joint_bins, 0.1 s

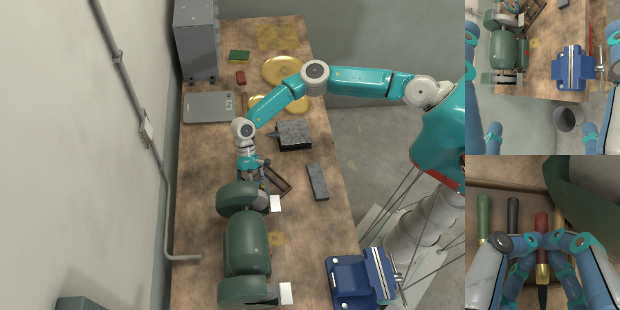R joints 44 79 -55 60 -48 64 -159, 510 -536 71, 35 50 -79, 73 -67 -11, 9, tips 0 -8 122, 7 0 121, 0 15 122, -16 0 122. L joints 84 42 -29 85 -67 89 -122, 458 62 437, -4 -76 -65, -99 14 -10, 126, tips 0 73 123, 73 0 123, 0 -73 123, -73 0 123. Torso joints 498. Camera 949 -161 1143, -38 -40 -83, -68 73 -4

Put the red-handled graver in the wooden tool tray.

127 124 128 123 128 127 125 1 128 129 127 127 128 127 128 126 127 129 128 127 128 128 128 128 128 128 128 255 128 128 128 128 128 128 128 128 128 128 128 128 128
